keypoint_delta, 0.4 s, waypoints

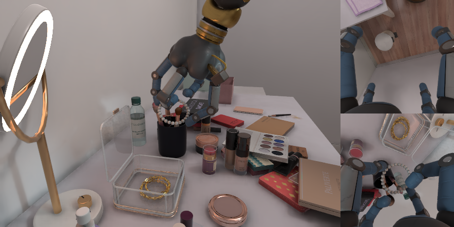R 8 173 511, -39 90 18, -78 -43 45, 73, tips 0 -47 179, 34 0 132, 0 45 180, -34 0 132. L 248 -42 -383, -4 100 3, 98 4 18, 195, tips 0 110 179, 110 0 179, 0 -110 179, -110 0 179. Camera 355, 0 34 94, 100 1 0

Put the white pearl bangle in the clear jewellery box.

R481518483469474409516524445t500504499i500500500m500494498r500500500 L500500500500499500500499500
